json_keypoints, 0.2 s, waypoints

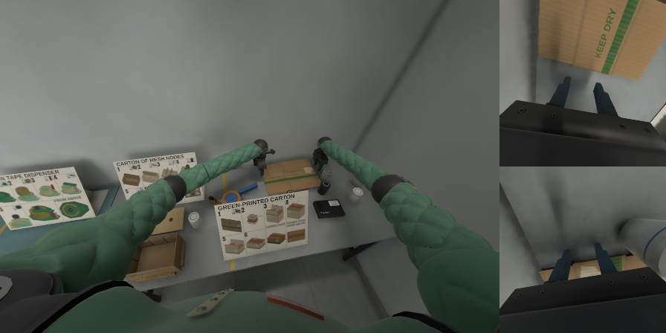R 975 -401 806, 2 -8 -100, -96 -29 0, 44. L 859 -6 853, 1 -7 -100, -96 -29 1, 44. Base. Camera 149 4 1674, 67 6 -74, 9 -100 0
{"right": {"points": [973.0, -391.1, 925.8, 1006.0, -391.8, 806.1, 945.0, -410.3, 806.4]}, "left": {"points": [857.7, 2.2, 972.9, 828.7, -15.2, 853.3, 889.9, 3.5, 852.9]}, "base": [0.0, 0.0, 0.000]}

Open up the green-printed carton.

{"right": {"points": [972.6, -391.8, 926.9, 1005.8, -392.6, 807.2, 944.8, -411.1, 807.4]}, "left": {"points": [856.9, 2.3, 937.0, 828.4, -15.2, 817.4, 889.6, 3.6, 817.2]}}
